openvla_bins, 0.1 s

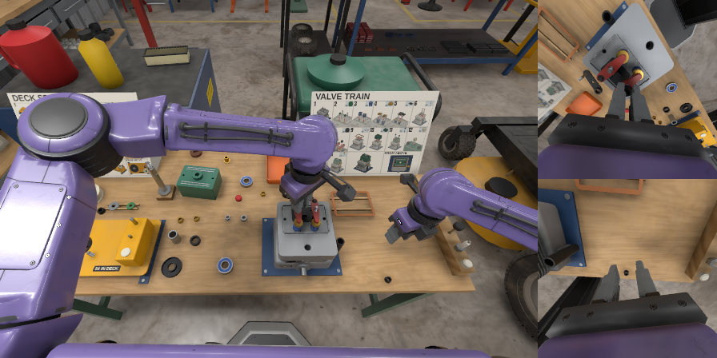R 336 148 617, 0 60 80, 97 -21 16, 31. L 73 60 562, 0 60 80, -77 51 -38, 13. Base. Camera 715, 0 -60 -80

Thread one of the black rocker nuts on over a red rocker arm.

128 128 128 128 128 128 83 128 128 129 128 128 128 0 128 128 128
